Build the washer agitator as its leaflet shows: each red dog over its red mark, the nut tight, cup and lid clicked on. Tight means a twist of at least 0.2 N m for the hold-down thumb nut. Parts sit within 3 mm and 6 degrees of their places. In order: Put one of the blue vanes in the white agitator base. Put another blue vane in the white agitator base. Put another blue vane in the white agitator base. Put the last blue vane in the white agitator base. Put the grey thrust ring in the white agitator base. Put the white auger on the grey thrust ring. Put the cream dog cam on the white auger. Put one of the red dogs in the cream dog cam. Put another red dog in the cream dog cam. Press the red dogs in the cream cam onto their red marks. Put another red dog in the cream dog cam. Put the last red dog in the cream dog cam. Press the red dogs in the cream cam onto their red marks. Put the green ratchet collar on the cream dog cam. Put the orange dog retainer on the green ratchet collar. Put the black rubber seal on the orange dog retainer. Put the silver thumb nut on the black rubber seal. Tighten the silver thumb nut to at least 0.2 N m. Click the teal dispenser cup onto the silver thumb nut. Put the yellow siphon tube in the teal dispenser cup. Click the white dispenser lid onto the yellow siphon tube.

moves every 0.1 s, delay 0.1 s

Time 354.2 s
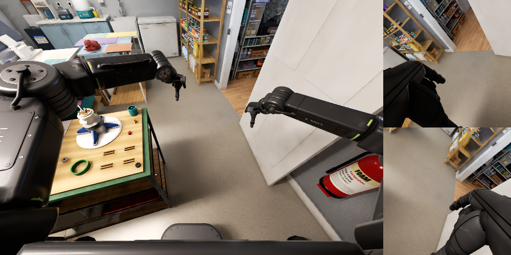C548 R569609361500600500500500600061t513489603i512589604m506537562r492534556l482532550e615556278 L487588383508600505469508405060t512510603i513412604m505464562r491467556l482467550e422537305 E500549

B501490500
hold
hold
hold
hold
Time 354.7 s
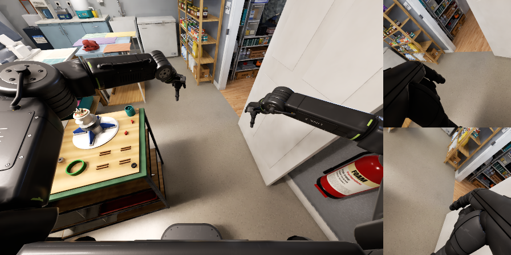C548 R570609361500600500500500600061t513489603i512589604m506537562r492534556l482532550e617556278 L488588383508600505469508405060t512510603i513412604m505464562r491467556l482467550e424537306 E500549

hold
hold
hold
hold
hold
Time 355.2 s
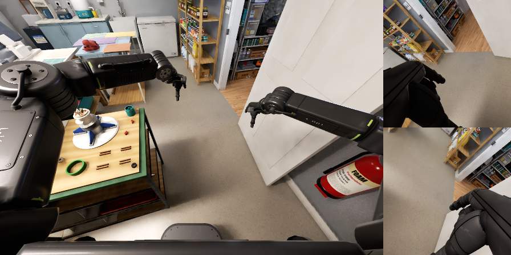C548 R570609361500600500500500600061t513489603i512589604m506537562r492534556l482532550e617556278 L488588383508600505469508405060t512510603i513412604m505464562r491467556l482467550e423537306 E500549

hold
hold
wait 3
L490504499500493498500t500495501i500502500
L481508499499486497500t500488501i500507501
L474512499498480496500t500485501i500512501
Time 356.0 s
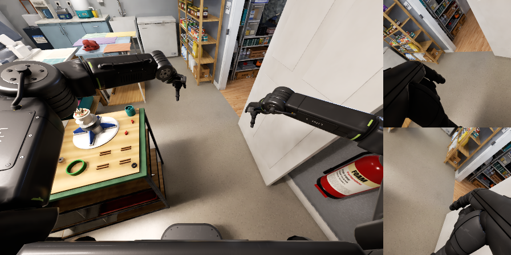C548 R570609361500600500500500600061t513489603i512589604m506537562r492534556l482532550e616556278 L487588383509599506472508404055t512507604i513415605m505464562r491467556l482467550e422537305 E500549

L471513500498478496500t500487500i500509499
L471514500499477496500t500488500
L470513500499477495500t500487500i500506499
L471514499500477495500t500487500i500511500e491503497
L471514499500477495500i500513500
